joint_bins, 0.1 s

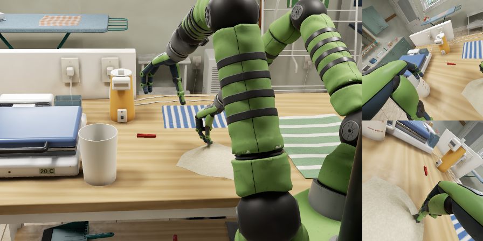R joints 19 42 -4 100 43 2 -83, 665 -408 33, -6 -7 -100, 97 21 -7, 0, tips 16 33 146, 15 50 144, 6 35 70. L joints -52 41 -17 90 -43 40 65, 626 -115 315, 0 0 -100, -100 0 0, 118, tips 15 27 141, 23 -110 144, 6 -110 144. Torso joints 587. Camera -303 963 923, 56 -70 -44, -77 -64 3

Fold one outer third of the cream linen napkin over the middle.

121 128 126 135 127 110 126 0 128 128 128 128 128 128 129 128 127 128 128 128 128 128 128 128 255 128 128 128 128 128 128 128 128 128 128
